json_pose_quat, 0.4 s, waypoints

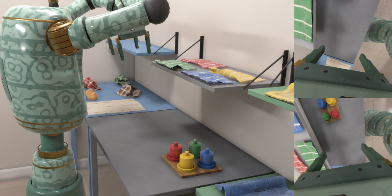R 356 -71 1215, 20 0 -98, -98 5 -20, 110. L 368 105 1216, 21 -2 -98, -98 4 -21, 110. Base. Camera -147 -1399 1408, 37 89 -26, 92 -38 1
{"right": {"position": [0.356, -0.071, 1.215], "rotation": [0.073, -0.687, 0.720, -0.070], "gripper": 0.110}, "left": {"position": [0.368, 0.105, 1.216], "rotation": [0.071, -0.688, 0.718, -0.080], "gripper": 0.110}, "base": [0.000, 0.000, 0.000]}

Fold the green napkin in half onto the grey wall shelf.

{"done": true}
